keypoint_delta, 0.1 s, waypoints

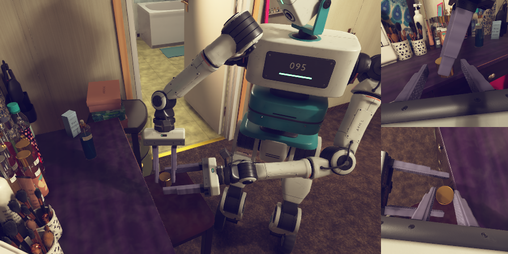R -72 654 614, 1 92 -40, -100 0 -2, 42. L -64 662 613, -99 14 -1, -2 0 100, 77. Camera 739, 1 59 81, 100 -2 0

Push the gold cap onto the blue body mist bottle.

R502499500491500500509500500 L500501501500499499500497499
